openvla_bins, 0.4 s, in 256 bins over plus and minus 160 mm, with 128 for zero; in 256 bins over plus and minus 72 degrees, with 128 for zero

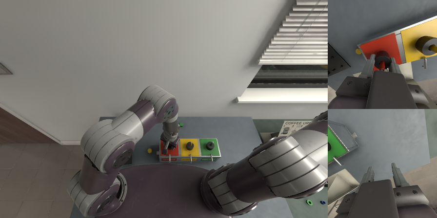R 438 297 711, 1 57 82, 96 23 -16, 52. L 33 214 835, -1 58 82, 86 42 -28, 42. Base. Head 0 55. Camera 1737, 0 -57 -82

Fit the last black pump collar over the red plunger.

128 128 128 128 128 128 141 128 128 129 127 177 197 101 128 128 128 128 128
